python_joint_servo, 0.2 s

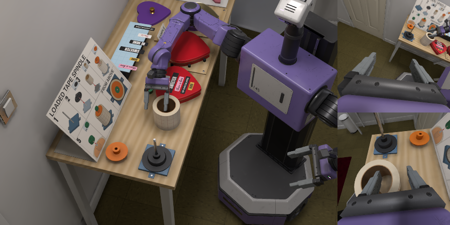R joints 121 102 64 130 83 59 -30, 470 -298 93, 57 48 -67, 65 -76 0, 70. L joints 146 95 76 115 96 96 -41, 421 323 307, 51 -61 -61, -72 -69 10, 94. Torso joints 601. Base. Camera 1134 616 1524, -38 -48 -79, -74 67 -4
right.servo_j([2.118, 1.776, 1.120, 2.267, 1.448, 1.035, -0.523])
right.gripper.move(0.070)
left.servo_j([2.545, 1.661, 1.333, 2.010, 1.684, 1.674, -0.710])
left.gripper.move(0.094)
torso.move(0.601)
base.move(0.000, 0.000, 0.000)

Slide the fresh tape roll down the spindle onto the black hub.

right.servo_j([2.118, 1.776, 1.118, 2.267, 1.447, 1.033, -0.523])
